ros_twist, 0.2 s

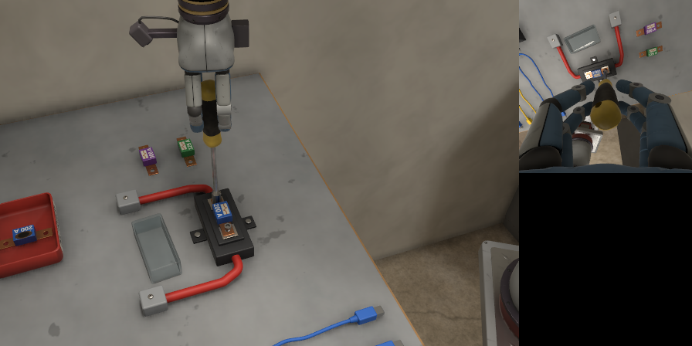R 848 -21 219, 1 0 -100, 30 -96 0, 30, tips 19 -23 147, 18 23 146, -18 23 147, -18 -23 147. Base. Camera 643 572 715, 16 -69 -70, -97 -23 0

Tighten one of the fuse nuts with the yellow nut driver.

twist: {linear: {x: 0.001, y: 0.001, z: 0.001}, angular: {x: -0.01, y: 0.00, z: 2.01}}
gripper: {position: 0.030}
thumb: {thumb_x: 0.000, thumb_y: 0.000, thumb_z: 0.000}
index: {index_x: 0.000, index_y: 0.000, index_z: 0.000}
middle: {middle_x: 0.000, middle_y: 0.000, middle_z: 0.000}
ring: {ring_x: 0.000, ring_y: 0.000, ring_z: 0.000}
cmd_vel: {linear: {x: 0.000, y: 0.000}, angular: {z: 0.00}}
